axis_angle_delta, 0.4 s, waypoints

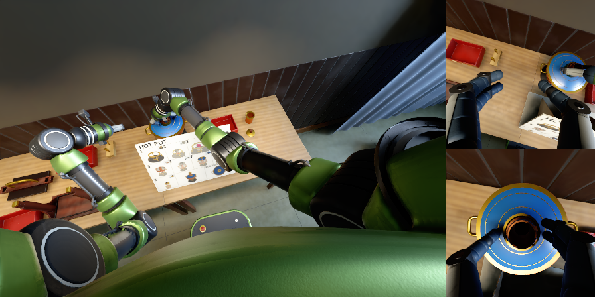R 680 172 171, 36 11 -92, 32 -95 2, 68, tips 0 -43 145, 12 41 147, -12 44 146. L 542 352 322, 55 15 -82, 27 -96 1, 58, tips 0 38 146, 12 -37 147, -12 -37 147. Base. Camera 96 -11 907, 43 -10 -90, -22 -98 0

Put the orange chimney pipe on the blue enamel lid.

right position: 0.0 0.0 1.9; gripper: 6.8; thumb: 0.0 0.0 0.1; index: 0.0 0.1 0.0; middle: 0.0 -0.2 0.0
left position: 0.0 0.0 0.0; rotation: 1.00 0.01 0.03 0.1; gripper: 5.8; thumb: 0.0 0.0 0.0; middle: 0.0 0.0 0.0
base: 0.0 0.0 0.0
